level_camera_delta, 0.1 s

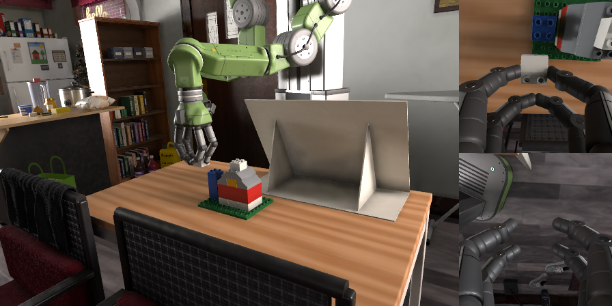R -151 237 1439, 0 100 0, -85 0 53, 40, tips 19 -28 147, 18 28 147, -18 28 147, -18 -28 147. L -100 225 810, 0 100 0, 81 0 -59, 25, tips 18 18 146, 18 -22 146, -18 -4 141, -18 5 141. Base. Camera 358, -2 25 97, 100 6 0

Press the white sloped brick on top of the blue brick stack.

R500500500500500500499i500500500m500500500r500500500 L509495506500461500485t500467481i500547472m500528480r500471480 B500500500
